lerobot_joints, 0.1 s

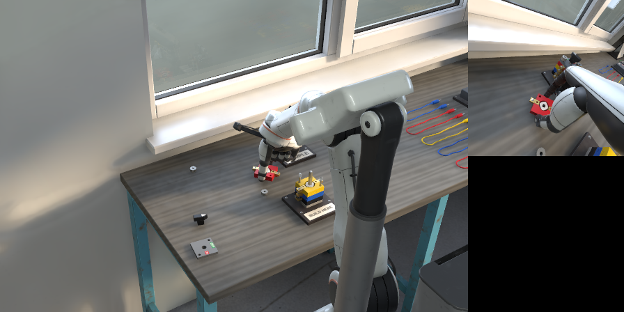R joints 14 23 107 -54 23 77, 698 -181 22, 15 11 -98, 63 -78 1, 33, tips 22 27 177, 21 101 178, 9 62 92, -14 58 82, -31 59 74. Torso joints 348. Base. Camera -514 642 1128, 70 -41 -59, -50 -86 0
{"j1.pos": 13.5, "j2.pos": 22.9, "j3.pos": 107.4, "j4.pos": -54.1, "j5.pos": 22.7, "j6.pos": 77.1, "grip.pos": 24, "thumb_x.pos": 21.7, "thumb_y.pos": 27.1, "thumb_z.pos": 176.5, "index_x.pos": 21.4, "index_y.pos": 100.8, "index_z.pos": 177.8, "middle_x.pos": 9.4, "middle_y.pos": 61.8, "middle_z.pos": 91.8, "ring_x.pos": -14.1, "ring_y.pos": 57.9, "ring_z.pos": 82.2, "little_x.pos": -30.6, "little_y.pos": 58.6, "little_z.pos": 74.2, "t1.pos": 348.0, "forward.pos": 0.0, "left.pos": 0.0, "turn_left.pos": 0.0}

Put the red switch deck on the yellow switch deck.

{"j1.pos": 14.2, "j2.pos": 20.7, "j3.pos": 108.5, "j4.pos": -51.2, "j5.pos": 22.0, "j6.pos": 72.2, "grip.pos": 13, "thumb_x.pos": 22.3, "thumb_y.pos": 42.6, "thumb_z.pos": 173.6, "index_x.pos": 23.1, "index_y.pos": 86.2, "index_z.pos": 174.9, "middle_x.pos": 9.4, "middle_y.pos": 63.8, "middle_z.pos": 89.8, "ring_x.pos": -14.1, "ring_y.pos": 59.9, "ring_z.pos": 80.2, "little_x.pos": -30.3, "little_y.pos": 59.0, "little_z.pos": 72.6, "t1.pos": 348.1, "forward.pos": 0.0, "left.pos": 0.1, "turn_left.pos": 0.0}
